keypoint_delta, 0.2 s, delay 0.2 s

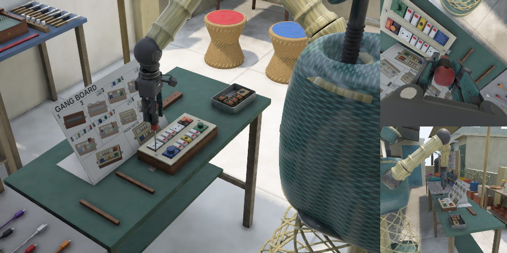R -138 882 1291, 1 100 0, -31 1 -95, 30. Base. Camera 1905, -1 59 81, 100 2 0

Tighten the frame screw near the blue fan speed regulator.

R501501499470500470524499532 B500500500
